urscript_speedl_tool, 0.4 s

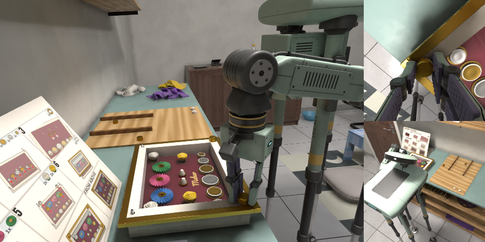R 110 309 394, 1 100 0, -79 0 61, 23. Base. Camera 383, -2 35 94, 100 5 0

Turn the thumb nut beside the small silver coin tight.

speedl(in_tool([0.000, 0.000, 0.000, 0.01, 0.00, 0.29]), a=5)
rq_move(185)
set_base([0.000, 0.000, 0.000])
